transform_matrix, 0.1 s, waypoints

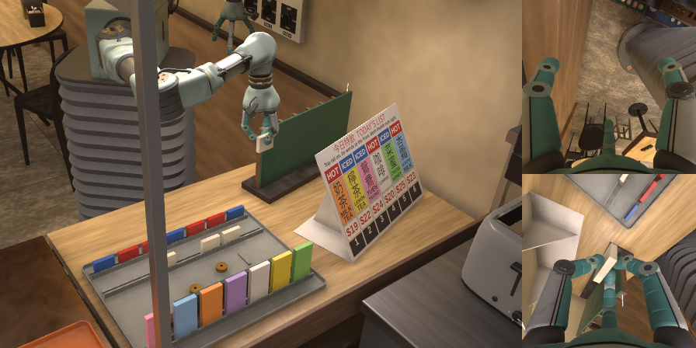R 454 -333 255, 9 0 -100, -74 67 -7, 12, tips 0 -17 146, 9 7 144, -10 8 145. L 299 261 288, 0 0 -100, 0 -100 0, 142, tips 0 82 147, 71 -41 147, -71 -41 147. Base. Camera 525 -1626 974, -5 84 -54, 100 9 5
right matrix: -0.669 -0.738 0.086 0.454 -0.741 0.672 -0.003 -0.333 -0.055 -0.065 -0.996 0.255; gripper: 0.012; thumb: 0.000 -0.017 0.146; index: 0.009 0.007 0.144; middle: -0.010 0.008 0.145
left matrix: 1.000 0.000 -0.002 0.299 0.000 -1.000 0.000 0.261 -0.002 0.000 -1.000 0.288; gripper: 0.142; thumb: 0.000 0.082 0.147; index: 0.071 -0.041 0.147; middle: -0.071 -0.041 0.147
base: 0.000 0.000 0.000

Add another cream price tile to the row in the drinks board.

right matrix: -0.637 -0.762 0.115 0.492 -0.768 0.641 -0.004 -0.218 -0.071 -0.091 -0.993 0.274; gripper: 0.000; thumb: 0.000 -0.012 0.144; index: 0.009 0.004 0.144; middle: -0.008 0.005 0.143
left matrix: 1.000 0.000 -0.001 0.299 0.000 -1.000 -0.001 0.261 -0.001 0.001 -1.000 0.288
base: 0.000 0.000 0.001
